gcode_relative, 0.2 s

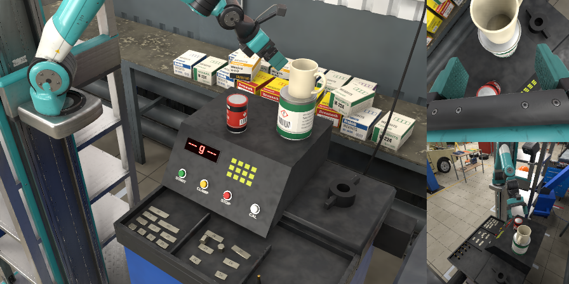R 652 321 487, 44 54 -71, 78 -63 0, 94. Camera 1184 -689 1021, -48 65 -59, 81 59 -1

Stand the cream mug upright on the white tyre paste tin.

G91 G1 X-5.8 Y-5.6 Z13.0
